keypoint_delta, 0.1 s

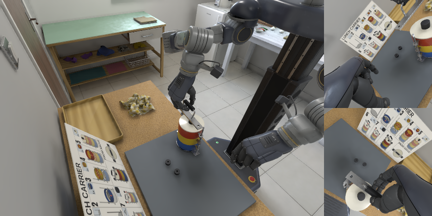R 103 425 463, 37 90 22, -78 43 -46, 11, tips 15 28 125, 24 54 125, 7 53 126, -10 42 56, -22 41 51. L 274 481 275, 0 100 0, 100 0 9, 43, tips 15 -7 125, 15 -87 126, 6 -43 74, -10 -40 66, -21 -39 60. Base. Camera 707, 1 69 72, 100 -2 0

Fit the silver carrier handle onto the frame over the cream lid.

R523506519496503492512494503t501515496i498493497m499491496r500499501l500500500 L500500500504500501495500500t500501500i500501500m500500501r500500500l500500500
